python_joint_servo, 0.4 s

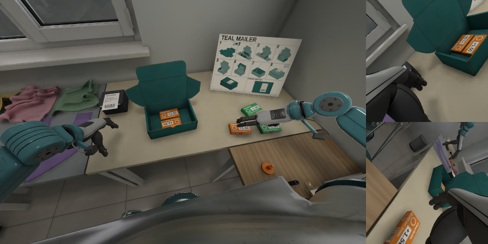R joints -30 61 33 123 93 -62 -74, 362 -377 104, 33 -8 -94, 24 97 0, 96, tips 15 -19 120, 21 113 120, 4 114 121. L joints 29 54 -32 138 37 -82 46, 418 213 116, -1 -5 -100, -98 20 0, 96, tips 16 12 123, 21 -106 124, 4 -106 125. Torso joints 280. Base. Head -13 56. Camera 149 -16 543, 55 -12 -83, -22 -98 0
right.servo_j([-0.529, 1.071, 0.582, 2.147, 1.631, -1.082, -1.288])
right.gripper.move(0.096)
right.move_thumb(0.015, -0.019, 0.120)
right.move_index(0.021, 0.113, 0.120)
right.move_middle(0.004, 0.114, 0.121)
left.servo_j([0.509, 0.936, -0.558, 2.403, 0.643, -1.436, 0.796])
left.gripper.move(0.096)
left.move_thumb(0.016, 0.012, 0.123)
left.move_index(0.021, -0.106, 0.124)
left.move_middle(0.004, -0.106, 0.125)
torso.move(0.280)
base.move(0.000, 0.000, 0.000)
head.move(-0.220, 0.971)

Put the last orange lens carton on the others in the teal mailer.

right.servo_j([-0.496, 1.091, 0.496, 2.124, 1.608, -1.029, -1.287])
right.move_thumb(0.015, -0.019, 0.119)
left.servo_j([0.510, 0.935, -0.558, 2.402, 0.643, -1.437, 0.796])
left.move_thumb(0.015, 0.012, 0.123)
